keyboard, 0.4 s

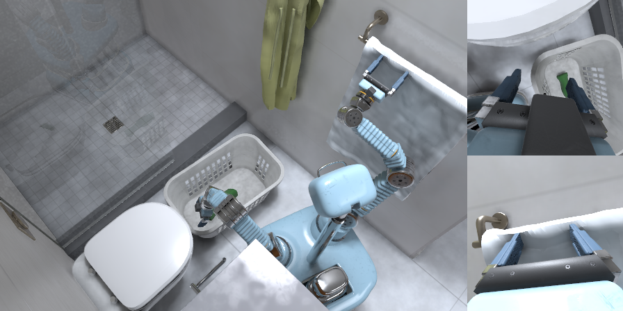R 558 1077 962, 64 -47 61, 69 0 -72, 93. L -156 1846 709, -34 94 -6, -18 0 98, 94. Camera 2301, 0 87 49, 100 0 0

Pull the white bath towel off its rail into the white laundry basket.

R> d2 r3 w2
